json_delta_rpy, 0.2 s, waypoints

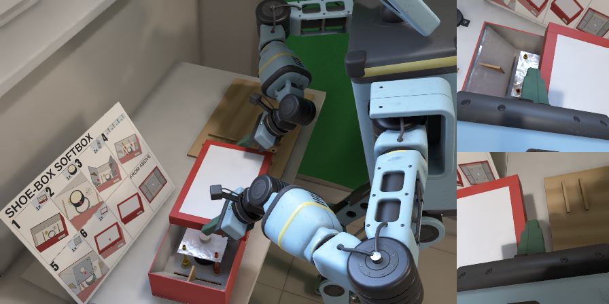R 396 71 137, 67 -3 -74, -4 -100 1, 0. L 406 374 143, 66 0 -75, -2 -100 -1, 0. Base. Camera 201 1020 1027, 17 -71 -69, -97 -24 0

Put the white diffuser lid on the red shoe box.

{"right": {"position": {"x": -1.0, "y": 5.1, "z": 1.1}, "rotation": {"roll": 0.6, "pitch": -0.2, "yaw": 0.6}}, "left": {"position": {"x": -1.3, "y": -6.1, "z": 0.6}, "rotation": {"roll": -0.8, "pitch": 0.0, "yaw": -0.6}}, "base": {"forward": 1.0, "left": 9.8, "turn_left": 0.0}}
